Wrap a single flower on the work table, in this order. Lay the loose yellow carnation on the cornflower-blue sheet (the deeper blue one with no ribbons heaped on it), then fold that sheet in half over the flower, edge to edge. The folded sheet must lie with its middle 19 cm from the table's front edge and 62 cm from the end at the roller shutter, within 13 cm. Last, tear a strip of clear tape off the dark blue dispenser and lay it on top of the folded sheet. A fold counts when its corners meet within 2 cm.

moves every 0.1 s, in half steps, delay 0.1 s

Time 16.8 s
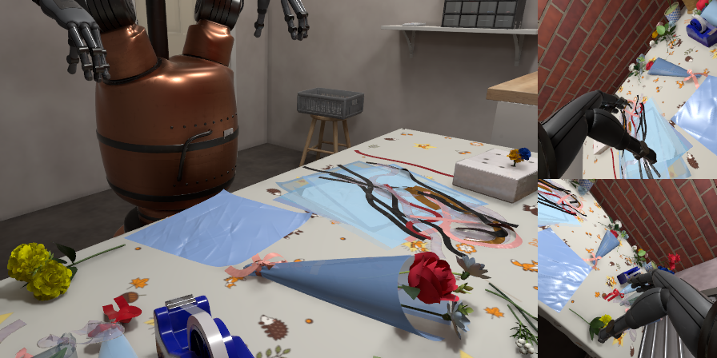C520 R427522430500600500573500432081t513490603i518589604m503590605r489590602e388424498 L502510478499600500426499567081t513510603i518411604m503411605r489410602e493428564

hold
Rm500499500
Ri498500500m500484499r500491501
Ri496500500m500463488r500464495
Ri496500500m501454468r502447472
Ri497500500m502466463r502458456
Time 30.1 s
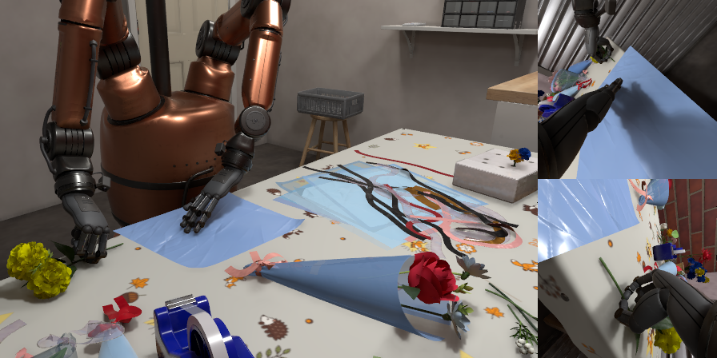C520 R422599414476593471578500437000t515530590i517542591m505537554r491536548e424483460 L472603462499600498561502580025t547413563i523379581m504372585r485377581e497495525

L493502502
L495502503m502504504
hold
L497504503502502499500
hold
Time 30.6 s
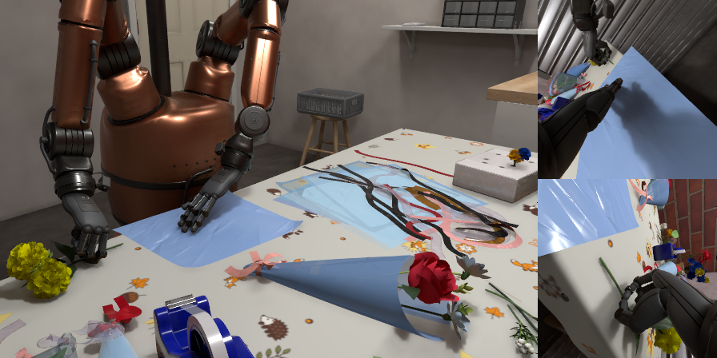C520 R422599414476593471578500437000t515530590i517542591m505537554r491536548e424483460 L471602462499600499562502578025t547413563i523379581m504372585r485377581e496495524

Lm502503504
hold
R500498500 L499488502m502504505
R500490500 L501464504m502505506
R500482500t501503499 L522456518m500502502
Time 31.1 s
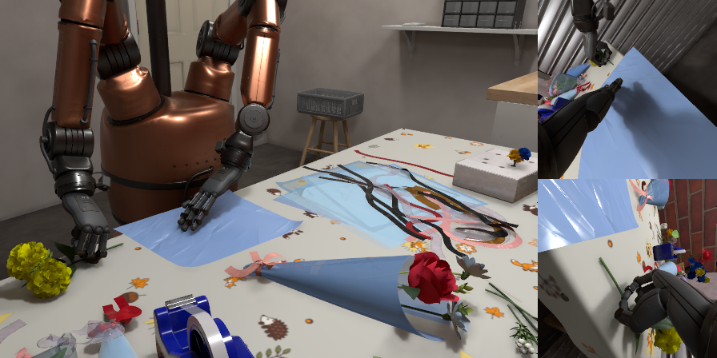C520 R422599414476593471578501437000t515530590i517542591m505537554r491536548e423482461 L471599462499600499562501578023t547413563i523379581m506375590r485377581e494491525

R499476502t501502500i500498499m500500501r500499501 L555466540502500499500m498497497
R501470502m500500502 L578480555m498496496e534468536
R500460500r500499502 L583486560m499497497
R499452502t500503499 L581490560m499499498
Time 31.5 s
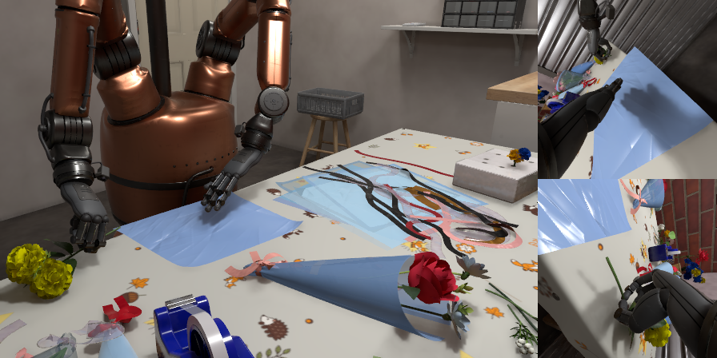C520 R422592414476593471578500437000t515530591i517542591m505537556r491535549e421476464 L486594473500600500562500578025t547413563i523379581m504372587r485377581e502484533

R503444505 L583490560502500499500
R509444511 L585490561
R514450516 L583490560e530486535
R521462522 L578492555e524488532
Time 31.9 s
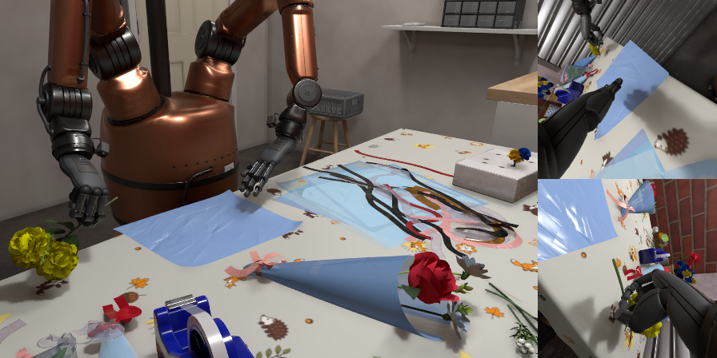C520 R424580416476593471578500437000t515530590i517542592m505537556r492535550e417466472 L505591486501600501562499578025t547413563i523379581m503372585r485377581e510480542

R526474528 L568492548502498499500e522492527
R526484528 L545494531e514494518
R524490525 L517498513e505498505
R516496519 L503500503500500500500
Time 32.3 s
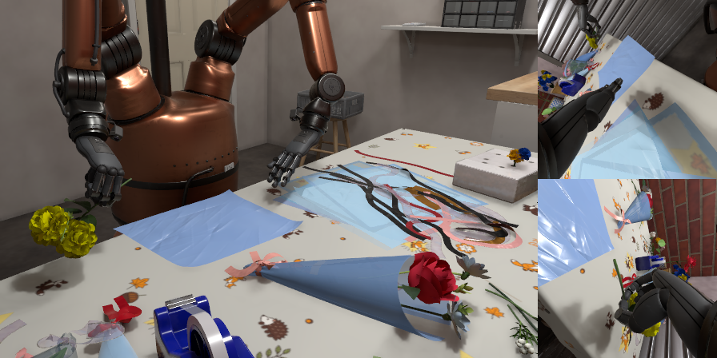C520 R428576421476593471578500437000t515530590i517542592m505537556r492535550e418462476 L515590493501600501562498579025t547413563i523379581m503371585r485377581e513479546

hold
hold
R502500501500498500500
R515500506500492500500
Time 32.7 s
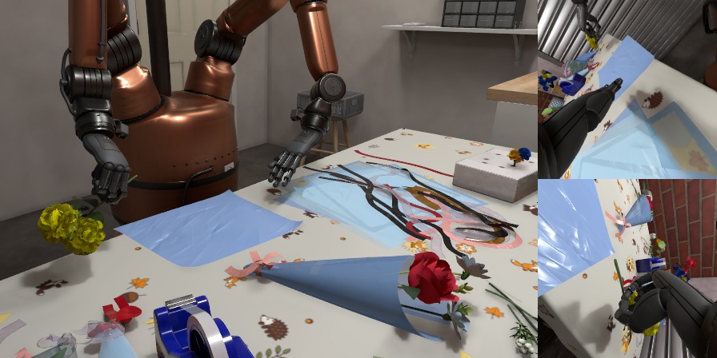C520 R430576423476593471578500438000t515530590i517542592m505537556r492535550e420461477 L515590493501600501562498579025t547413563i523379581m503371585r485377581e513479546

R530500510500482500500
R544500514500474500500
R552500516500468500500
R557500518500466500500
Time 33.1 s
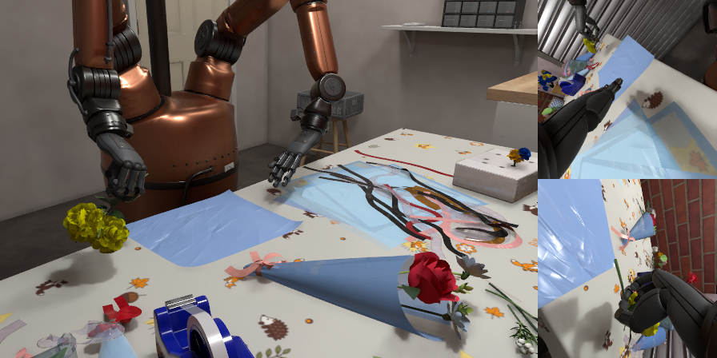C520 R439576426482593467588501453000t515530590i517542592m505537556r492535550e420461477 L515590493501600501562498579025t547413563i523379581m503371585r485377581e513479546

R559500518500464500500
R559500518500464500500
R557500518500466500500
R559500518500464500500
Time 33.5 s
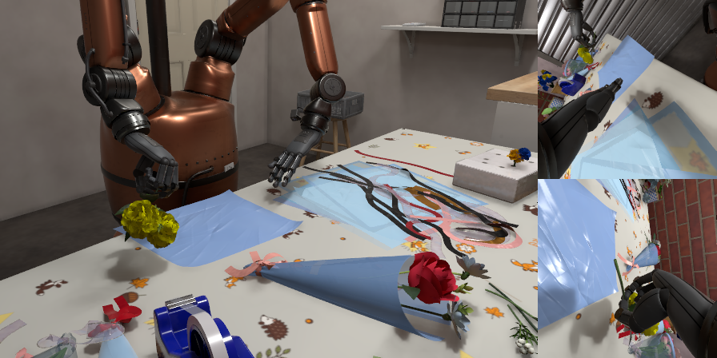C520 R453577430491593463598501478000t515530590i517542592m505537556r492535550e421462477 L515590493501600501562498579025t547413563i523379581m503371585r485377581e513479546

R557502518500464500500
R557502518501464498500
R559500518501464498500e514512494
R557500518500466500500e518512495
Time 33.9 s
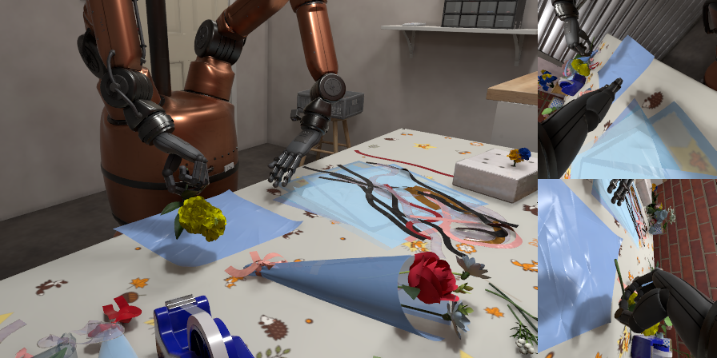C520 R465577433500593462600501503000t515530590i517542592m505537556r492535550e422464475 L515591493501600501562498579025t547413563i523379581m503371585r485377581e513479546

R559500518500464500500
R557502518500464500500
R557502518500464500500
R559500518501464498500
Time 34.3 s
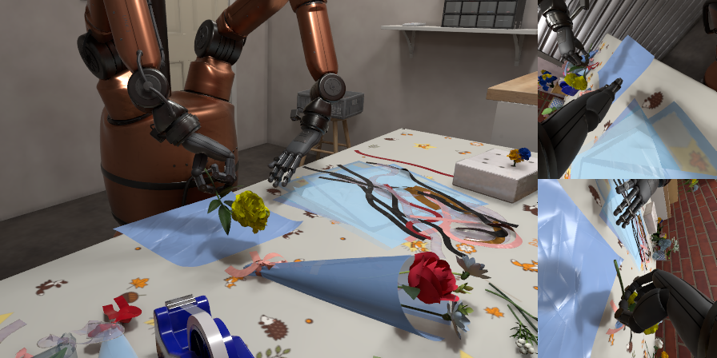C520 R478577437510593464595501530000t515530590i517542592m505537556r492535550e426467473 L515590493501600501562498579025t547413563i523379581m503371585r485377581e513479546

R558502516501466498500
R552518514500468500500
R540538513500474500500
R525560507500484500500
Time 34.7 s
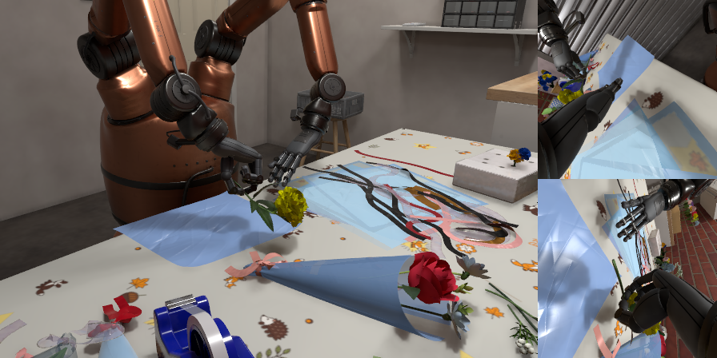C520 R491582441520593468584501555000t515530590i517542592m505537556r492535550e435474471 L515591493501600501562498579025t547413563i523379581m503371585r485377581e513479546

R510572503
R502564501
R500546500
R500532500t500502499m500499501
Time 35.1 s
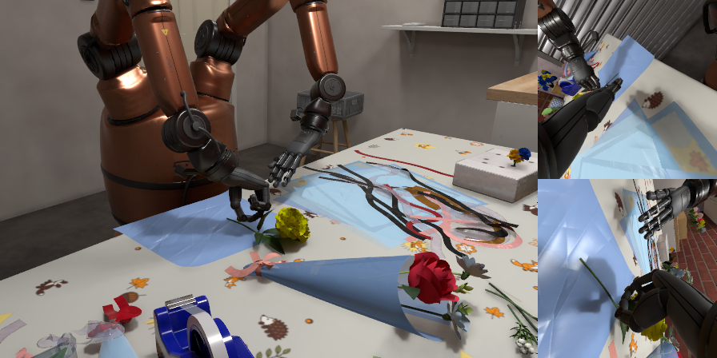C520 R493596441521593469582501557000t515531590i517541591m505537556r492535550e439485466 L515591493501600501562498579025t547413563i523379581m503371585r485377581e513479546

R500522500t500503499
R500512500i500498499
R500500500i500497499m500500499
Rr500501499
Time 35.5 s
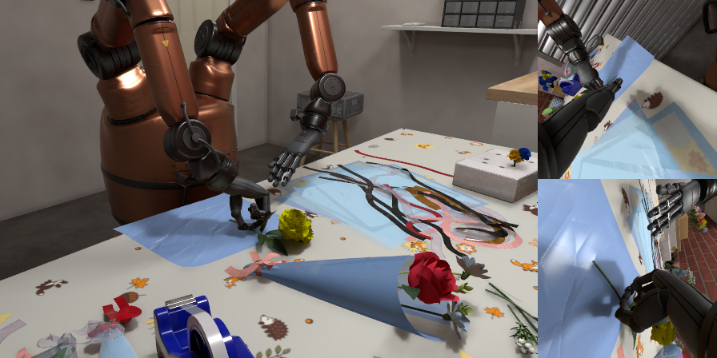C520 R493598441521592468582501557000t515531590i517540590m505536557r491535550e440487465 L515590493501600501562498579025t547413563i523379581m503371585r485377581e513479546

R500500500i499498499m500501499
Rt500503499i500497499
Ri500499499
hold
Rt501502499i500501500r500499501
Rt500496500i499508501m500499503r500499503
Rt500491501i498514501m500500503r500499505
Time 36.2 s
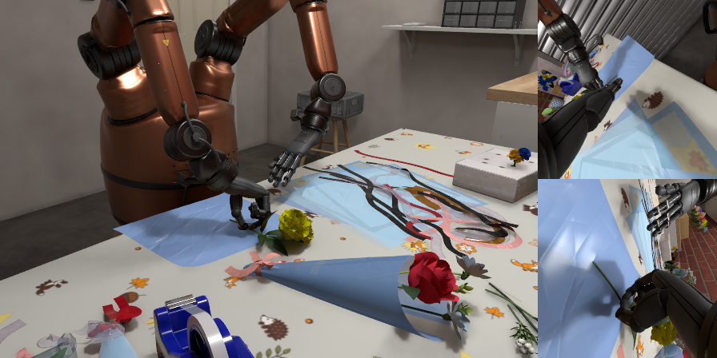C520 R493598441521593468582501557000t514532590i516541590m505537556r491535550e440487465 L515590493501600501562498579025t547413563i523379581m503371585r485377581e513479546

Rt500491501i498514501r500499505
Rm500500502
Rm500500504
Ri500501500
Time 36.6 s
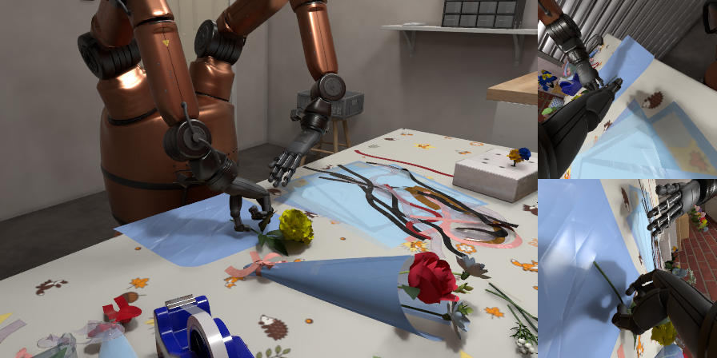C520 R493598441521593468582501557011t515523591i514557592m505537559r492534555e440487465 L515590493501600501562498579025t547413563i523379581m503371585r485377581e513479546

Rm500500502
R497492503
R496480507
R491466510
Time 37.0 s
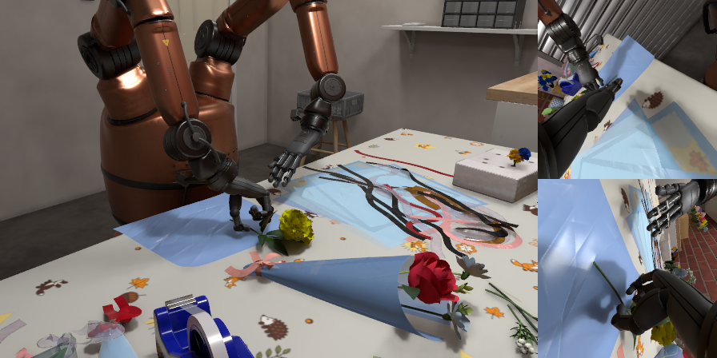C520 R493597441521593468582501557012t515522591i514557592m505537562r492534555e439485466 L515591493501600501562498579025t547413563i523379581m503371585r485377581e513479546

R484456514
R466448511
R445442505
R435444501
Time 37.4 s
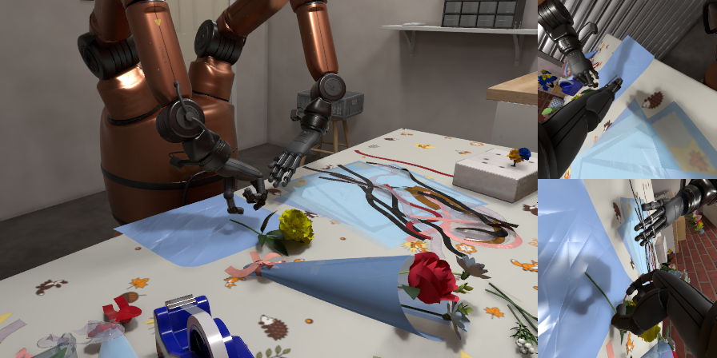C520 R489588444521592468582501557012t515522591i514557592m505537562r492534555e435478468 L515591493501600501562498579025t547413563i523379581m503371585r485377581e513479546

R440454500
R461472498
hold
R498500501
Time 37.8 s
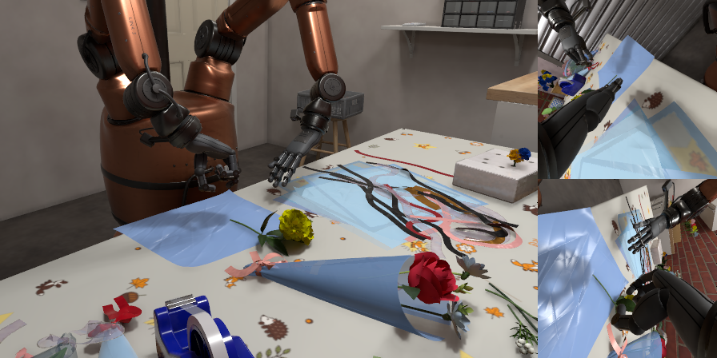C520 R477578443521592468582501557012t515522591i514557592m505537562r492534555e426468472 L515590493501600501562498579025t547413563i523379581m503371585r485377581e513479546

hold
R500498500
Rt500499502i500502503
Rt500492508i498509509
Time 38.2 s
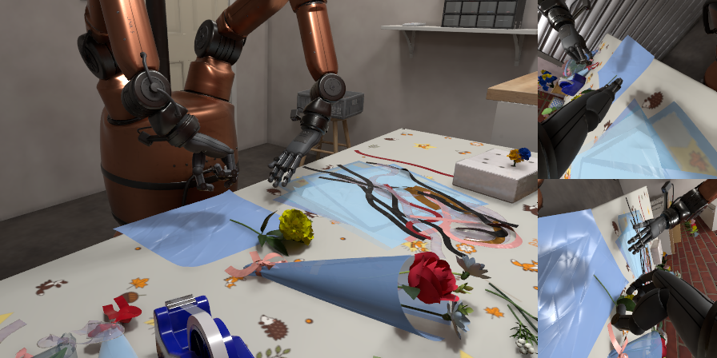C520 R476578444521593468583501556012t515522591i514557592m505537562r492534555e426468472 L515590493501600501562498579025t547413563i523379581m503371585r485377581e513479546

Rt500480513i498521512
Rt499473511i499524509
Rt499476504i500519503
Rt498486499i501510499
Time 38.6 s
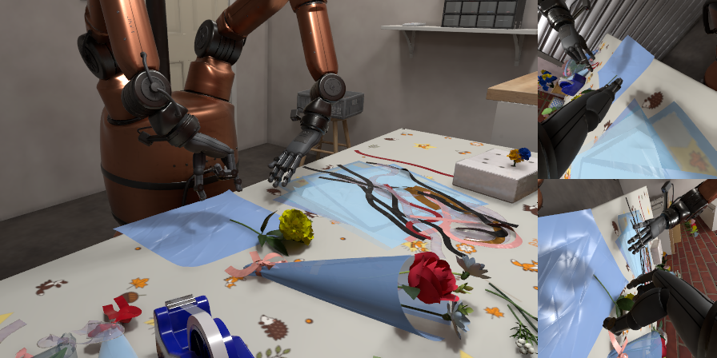C520 R477578443521593468582501557049t514498605i512582605m505537562r492534555e426468472 L515590493501600501562498579025t547413563i523379581m503371585r485377581e513479546

hold
hold
R489500501512504487500t500502501i500498501
R477500502524510473500t500511501i500488501
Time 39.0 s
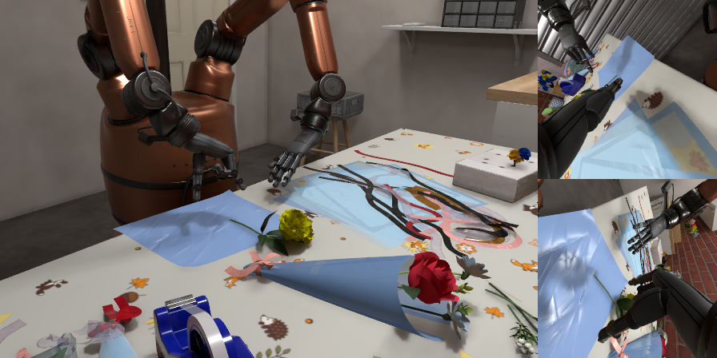C520 R476578444524593471583496556060t513490603i513588604m505537562r492534555e424469471 L515591493501600501562498579025t547413563i523379581m503371585r485377581e513479546

R466500501535516464500t500512501
R462500504543518456500t500510501i500488500
R458502503546520453500t500507499i500489500
R456504502547522451500t500505499i500488500
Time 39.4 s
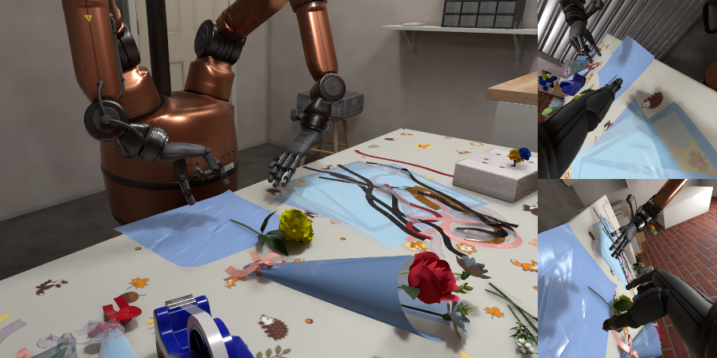C520 R470578445546588491583461540040t513503606i513574605m505537562r492534555e418475464 L515590493501600501562498579025t547413563i523379581m503371585r485377581e513479546

R457504505547520451500t500508499i500488500
R457506505547520449500t500510500i500489500
R457506505547520449500t500510500i500495500
R459506507547520451500t500510500i500496500
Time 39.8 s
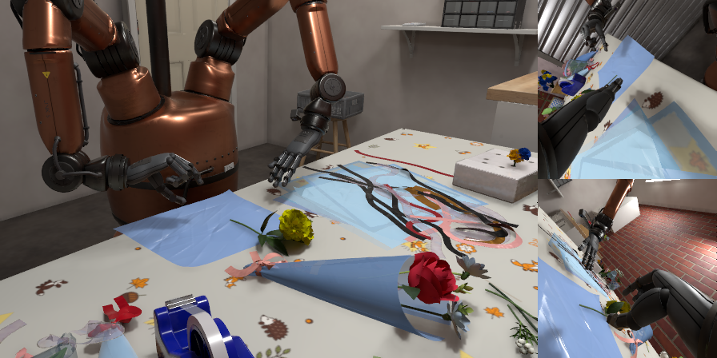C520 R461578446576564509564423507023t513512605i513559606m505537562r492534555e407493453 L515591493501600501562498579025t547413563i523379581m503371585r485377581e513479546

R458508509549520451500t500499500i500497500
R460508510547520451500t500503499i500492498m500500499r500500499e434600490
R462508508547520451500i500498500m499500500r501500500e408602504
R460508510549520451500t500507499i500496499m500500499r500500499e397602519
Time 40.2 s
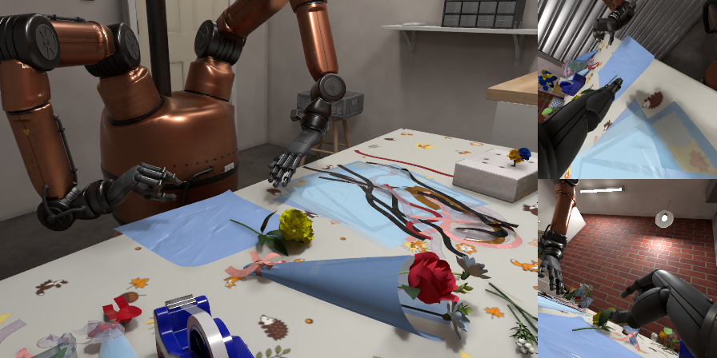C520 R452579449597522512525410463014t513518604i513553605m505537562r492534555e388520449 L515591493501600501562498579025t547413563i523379581m503371585r485377581e513479546

R460506510547522451500t500504501i500504501m500500501r500500501e399602534
R463508513547522451500t500502500i500500499r499500500e408608547
R464506511546520453500t500501500i500503500e418600558
R464504511546520453500e422596572
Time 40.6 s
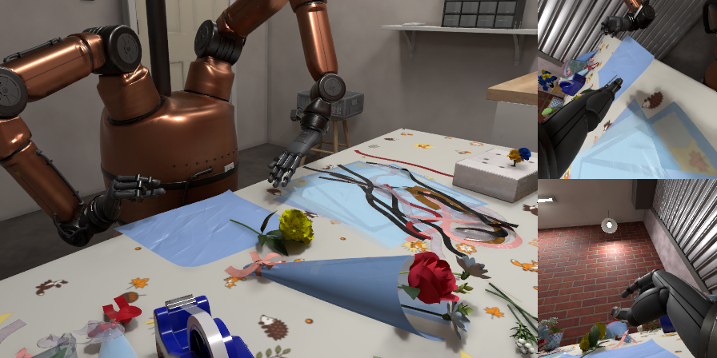C520 R444579450599487498489424435011t513522604i513554605m505537562r491534555e372537456 L515591493501600501562498579025t547413563i523379581m503371585r485377581e513479546

R465504513547520451500e431596585
R465506513547520451500e440594596
R468510512546518453500r501500500e452586599
R472512513547514451500e473570582
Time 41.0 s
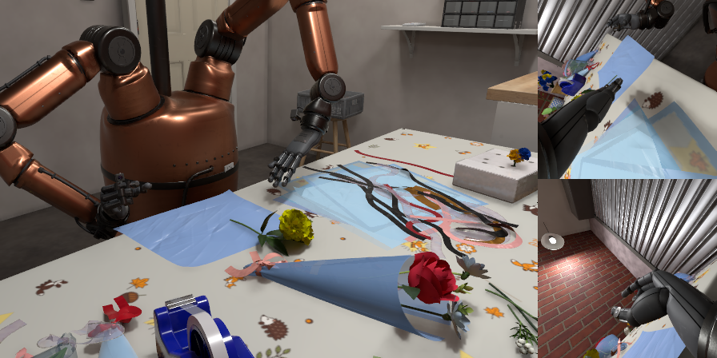C520 R436580452586456473456462419012t513522604i513556605m505537563r491534555e357558474 L515591493501600501562498579025t547413563i523379581m503371585r485377581e513479546

R478518511547508449500e493550556
R483526510549502449500e501538542
R483528510549500449500e498530537
R483528510547500449500e494524536
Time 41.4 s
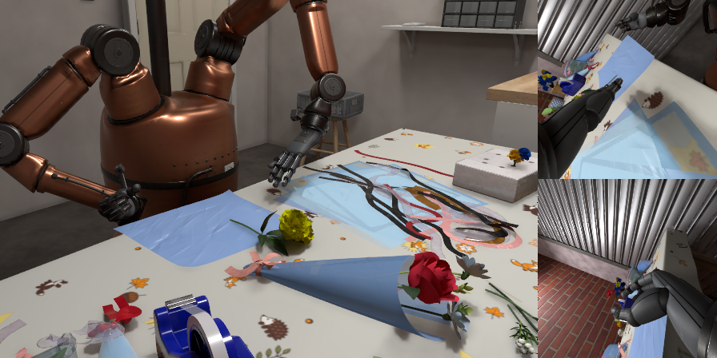C520 R430585454560441447447520417012t513522604i513556605m505537563r492534555e353572491 L515591493501600501562498579025t547413563i523379581m503371585r485377581e513479546

R485528508547498451500e492516535
R485526508549498449500e492504521
R485524510549500449500e488496515
R483526510549500449500
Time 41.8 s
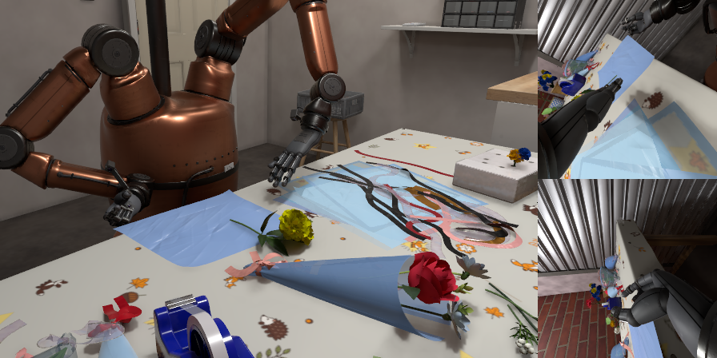C520 R425591455537445425465566434012t513522604i513556605m505537563r492534555e351574496 L515590493501600501562498579025t547413563i523379581m503371585r485377581e513479546

R483524508547500449500
R484522506547500449500e471474507
R486520506541498455500e475462487
R491518502535498464500e478466490
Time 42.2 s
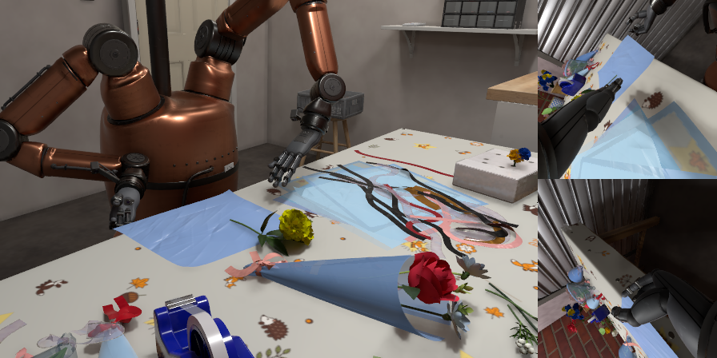C520 R421597456520463409496592462012t513522604i513556605m505537563r492534555e346568498 L515591493501600501562498579025t547413563i523379581m503371585r485377581e513479546

R502518492520500479500e493488496
R512518485508500492500
R511512489
hold
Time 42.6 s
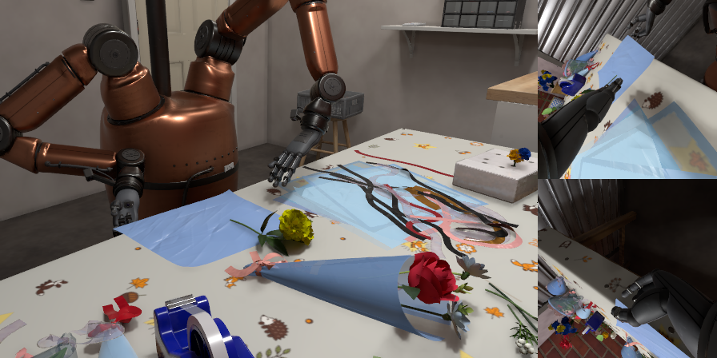C520 R423601454517471406505596471012t513522604i513556605m505537563r492534555e345568497 L515591493501600501562498579025t547413563i523379581m503371585r485377581e513479546

hold
hold
R506498493 L485510486497500503500
R511498489 L471522471492498506500
R514500487 L462534465490498508500
